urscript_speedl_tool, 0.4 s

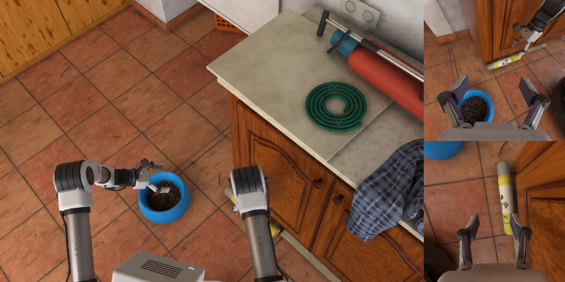R -7 1587 708, -13 96 26, 81 -5 59, 62. L -294 1417 758, 80 54 25, 29 1 -96, 96. Camera 1807, -7 84 54, 100 8 0

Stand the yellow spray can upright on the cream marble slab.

speedl(in_tool([-0.020, 0.030, 0.182, -0.51, -0.35, -0.22]), a=5) # right
rq_move(90) # right
speedl(in_tool([0.000, 0.000, 0.000, 0.00, 0.00, 0.00]), a=5) # left
rq_move(0) # left
